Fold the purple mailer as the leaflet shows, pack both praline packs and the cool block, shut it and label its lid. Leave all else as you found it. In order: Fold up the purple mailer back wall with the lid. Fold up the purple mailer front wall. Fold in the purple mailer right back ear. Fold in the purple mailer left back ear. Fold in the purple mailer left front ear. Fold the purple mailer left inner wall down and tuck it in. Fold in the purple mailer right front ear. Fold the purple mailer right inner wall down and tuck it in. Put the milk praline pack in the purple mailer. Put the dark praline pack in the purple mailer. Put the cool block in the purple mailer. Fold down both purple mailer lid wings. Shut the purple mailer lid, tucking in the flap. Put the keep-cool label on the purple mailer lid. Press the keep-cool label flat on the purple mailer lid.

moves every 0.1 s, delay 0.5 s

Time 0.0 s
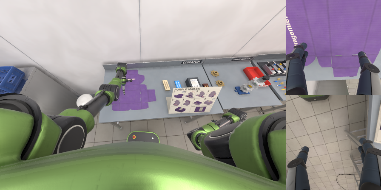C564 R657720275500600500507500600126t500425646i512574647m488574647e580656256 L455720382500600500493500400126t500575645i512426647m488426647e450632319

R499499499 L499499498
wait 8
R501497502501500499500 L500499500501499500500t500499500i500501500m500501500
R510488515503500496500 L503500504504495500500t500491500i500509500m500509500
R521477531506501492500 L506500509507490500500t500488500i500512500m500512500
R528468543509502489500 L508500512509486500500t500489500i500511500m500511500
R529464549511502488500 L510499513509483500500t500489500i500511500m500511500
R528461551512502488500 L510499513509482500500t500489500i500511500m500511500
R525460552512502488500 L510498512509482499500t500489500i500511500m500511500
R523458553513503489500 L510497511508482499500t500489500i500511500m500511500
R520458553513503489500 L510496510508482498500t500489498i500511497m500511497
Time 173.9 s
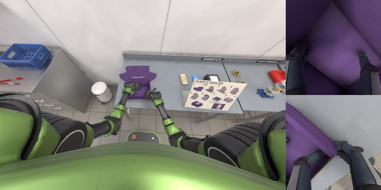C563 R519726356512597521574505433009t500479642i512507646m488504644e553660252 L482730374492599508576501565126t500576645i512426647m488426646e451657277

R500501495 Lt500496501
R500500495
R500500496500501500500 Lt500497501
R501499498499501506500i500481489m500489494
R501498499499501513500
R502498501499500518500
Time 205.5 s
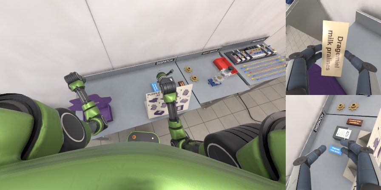C564 R545661370534572561565529430036t500473645i512526647m488526647e556660246 L355684361432574499544542579051t500534645i512466646m488466646e430656277

L477493431492490500500
L486499429492491497500
L496505429493492494500
L509514433495494490500
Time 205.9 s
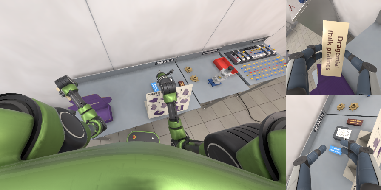C564 R545661370534572561565529430036t500473645i512526647m488526647e556660246 L342680344429570487534550580051t500534645i512466646m488466646e429656273

L522523438497496486500
L535530449500499483500
L545535459501502481500
L553536471502505481500
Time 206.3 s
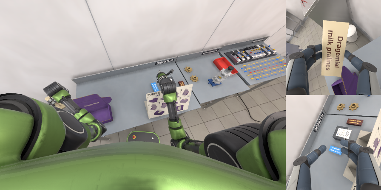C564 R545661370534572561565529430036t500473645i512526647m488526647e556660246 L333678322431567473525557578051t500534645i512466646m488466646e429657268

L559536480503508480500
L562534491504511480500
L564532499505514480500
L565530507506518481500
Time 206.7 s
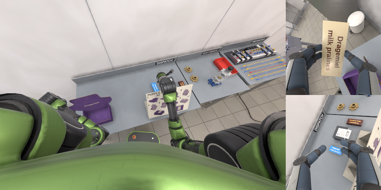C564 R545661370534572561565529430036t500473645i512526647m488526647e556660246 L338684301442575467529556577051t500534645i512466646m488466646e434659261

L564528514507521482500
L563527520509524482500
L562526525510527483500
L559527530512529484500
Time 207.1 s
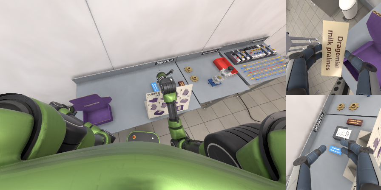C564 R545661370534572561565529430036t500473645i512526647m488526647e556660247 L356697294458587473546546576051t500534645i512466646m488466646e445660254

L556528533514529485500
L546536532514527487500
L536545529513522490500
L523557519509515494500
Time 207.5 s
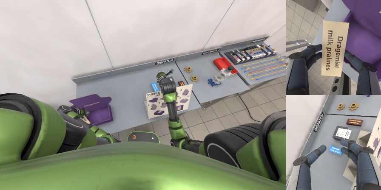C564 R545661370534572561565529430036t500473645i512526647m488526647e555660247 L377707298472595487570529565051t500534645i512466646m488466646e453660249

L513561510506509497500
L507551502
L503534499
L501518499
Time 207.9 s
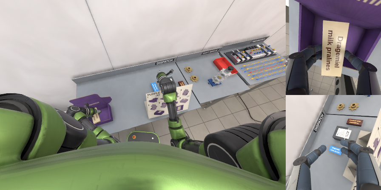C564 R545661370534572561565529430036t500473645i512526647m488526647e555660247 L396716308488599507590508542051t500534645i512466646m488466646e456659246

L500509499
hold
hold
hold
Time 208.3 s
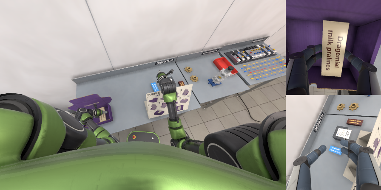C564 R545661370534572561565529430036t500473645i512526647m488526647e555660246 L402735314495599516596500529051t500534645i512466646m488466646e454660247

hold
Lt500496500i500504500m500504500
L501499499t500500501i500501500m500501500
Lt500501500i500498500m500498500
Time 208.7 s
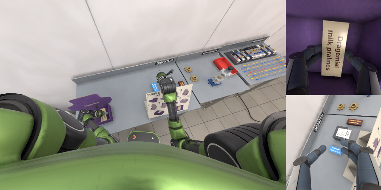C564 R545661370534572561565529430036t500473645i512526647m488526647e555660247 L402740314495598517596500529051t500534645i512466646m488466646e453660248

Lt500502500i500497500m500497500
Lt500503499i500496500m500496500
Lt500505500i500496500m500496500
hold
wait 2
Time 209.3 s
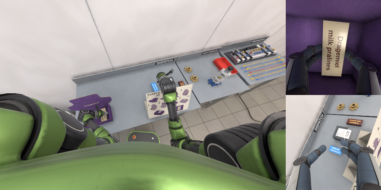C564 R545661370534572561565529430036t500473645i512526647m488526647e555660247 L402740314495598517596500529054t500536646i512465647m488465647e453660248

Lm500499500
hold
hold
hold
hold
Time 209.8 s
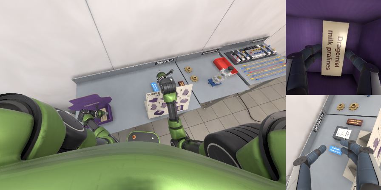C564 R545661370534572561565529430036t500473645i512526647m488526647e555660247 L402740314495598517596500529063t500541646i512461647m488461647e453660248

L500493499
L500481499
L501465498
L501448496
L504438489502499498500
L508435482505496496500
L509444485511491491500
L507459499520484485500
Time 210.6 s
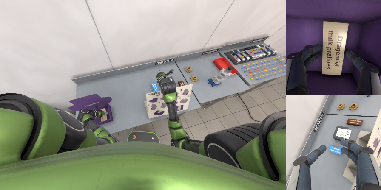C564 R545661370534572561565529430036t500473645i512526647m488526647e555660247 L402738314495599516596500529063t500541646i512461647m488460647e453660247

L504474509522483483500
L500487510516487488500
L499494506
hold
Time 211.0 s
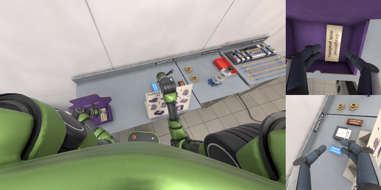C564 R545661370534572561565529430036t500473645i512526647m488526647e555660246 L403720311496598518595498530063t500541646i512461647m488460647e458659244

hold
hold
hold
hold
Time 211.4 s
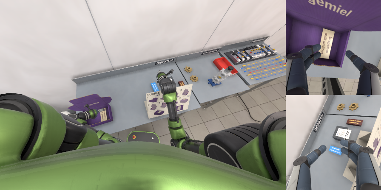C564 R545661370534572561565529430036t500473645i512526647m488526647e555660247 L405709313506592538587476543063t500541646i512461647m488460647e463658245

hold
L500501498
hold
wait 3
B500497503
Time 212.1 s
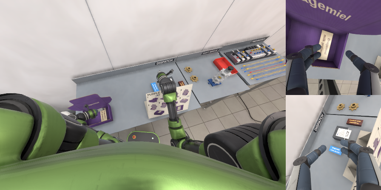C564 R545661370534572561565529430036t500473645i512526647m488526647e555660247 L405709313507591540586474544063t500541646i512461647m488460647e463658245

B500487512
B500473526
L504498499 B501459539
B502448548
B503441554
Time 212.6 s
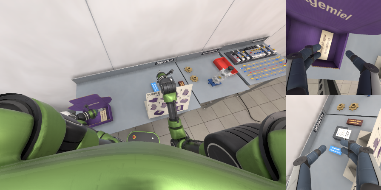C564 R545661370534572561565529430036t500473645i512526647m488526647e555660247 L405709313507591540586474544063t500541646i512461647m488460647e463658245

B503439558
B503440557
B503445553
B502453545
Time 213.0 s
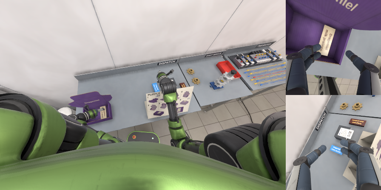C564 R547661370534571561565528430036t500473645i512526647m488526647e559660246 L407710313508591540586474544063t500541646i512461647m488460647e467658244

B501464535
B500477522
B500491509
hold
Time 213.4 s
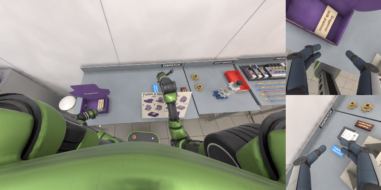C563 R544661370534572561565529430036t500473645i512526647m488526647e554660247 L404709313507591540586474544063t500541646i512461647m488460647e462658246

hold
hold
hold
hold
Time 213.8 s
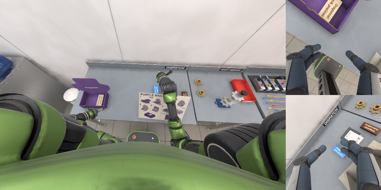C564 R544661370534572561565529430036t500473645i512526647m488526647e553660247 L404709313507591540586475544063t500541646i512461647m488460647e461658245

hold
hold
hold
hold
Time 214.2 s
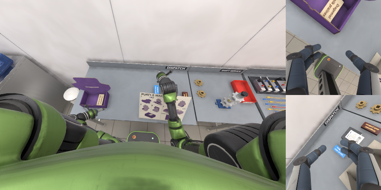C564 R545661370534572561565529430036t500473645i512526647m488526647e557660247 L406710313507591540586474544063t500541646i512461647m488460647e464658245

R515514505494499494500t500495500i500505500m500505500
R532529512487497488500t500487500i500514500m500513500
R546541516482495483500t500480500i500521500m500520500
R552544517479493482500
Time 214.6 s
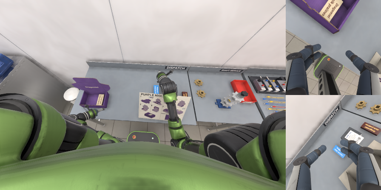C564 R545661370534572561565529430036t500473645i512526647m488526647e555660247 L405709313507591540586474544063t500541646i512461647m488460647e462658245

R554545515479491483500
R555544514478489485500
R555543512478487488500
R557541510479485490500
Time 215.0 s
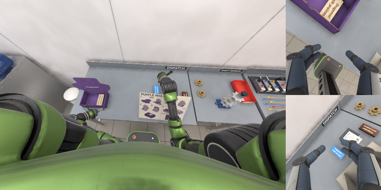C564 R549665372537573557567522429045t500468645i512530647m488530647e555660249 L405709313507591540586474544063t500541646i512461647m488460647e463658245

R558541508480483493500
R559541505481482497500
R558541500481482501500
R558541494482483506500
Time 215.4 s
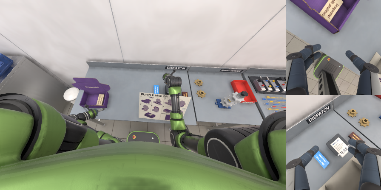C564 R566680377547577543575492434076t500453645i512546647m488546647e555659258 L405709313507591540586474544063t500541646i512461647m488460647e463658245

R558540488484483510500
R557540481486484514500
R552540472488485518500
R545541465490487521500
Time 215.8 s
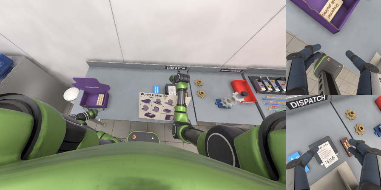C564 R585694379548581533583471453077t500452645i512547647m488546647e559657268 L405709313507591540586474544063t500541646i512461647m488460647e463658245

R535544460492490522500
R526544461495493521500
R515533471497496515500
hold
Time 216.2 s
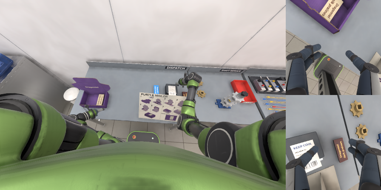C564 R603708376534591525593472475077t500452645i512547647m488546647e569653278 L405709313507591540586474544063t500541646i512461647m488460647e463658244

R501506493
hold
hold
hold
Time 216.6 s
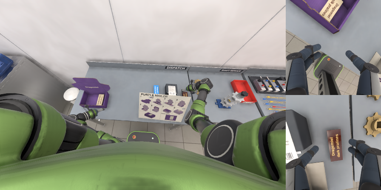C564 R615722365509598518599493490077t500452645i512547647m488546647e580649282 L405709313507591540586474544063t500541646i512461647m488460647e463658245

R500511498
R501523497500501500500
R501532497
R500532498t500502500i500497500m500498500
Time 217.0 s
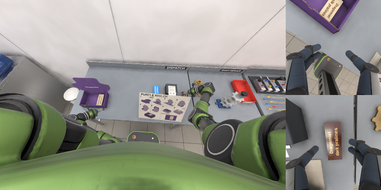C564 R617727361501598518600500491077t500452645i512547647m488546647e584647283 L405709313507591540586474544063t500541646i512461647m488460647e463658245

R500526499t500504500
R499518499t500502500
R499510499t500503500i500498500m500498500
Rt500500501i500499500m500499500
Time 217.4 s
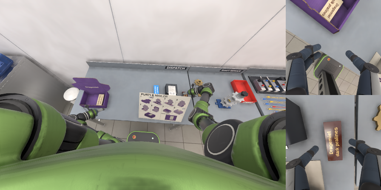C564 R617730361501598517600500491077t500452645i512547647m488546647e585647284 L405709313507591540586474544063t500541646i512461647m488460647e463658245

Rt500499500
Rt500504500i500496500m500496500
Rt500511500i500488500m500488500
Rt500512500i500488500
